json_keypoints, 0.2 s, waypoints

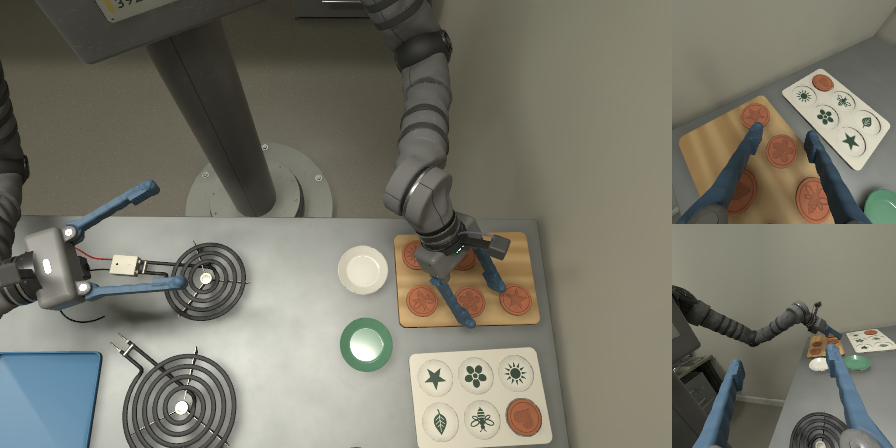R 406 -135 228, 7 100 -7, 99 -8 -13, 124. L 661 267 54, 65 25 -72, 36 -93 0, 65. Camera 683 -4 826, -30 14 -94, 43 90 0
{"right": {"points": [397.7, -254.8, 236.4, 335.0, -129.7, 237.4, 477.4, -141.1, 219.1]}, "left": {"points": [583.6, 236.8, 140.6, 676.4, 227.3, 54.0, 645.7, 306.7, 54.2]}}

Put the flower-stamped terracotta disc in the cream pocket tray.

{"left": {"points": [582.8, 235.0, 133.2, 675.6, 225.5, 46.5, 644.9, 304.9, 46.7]}}
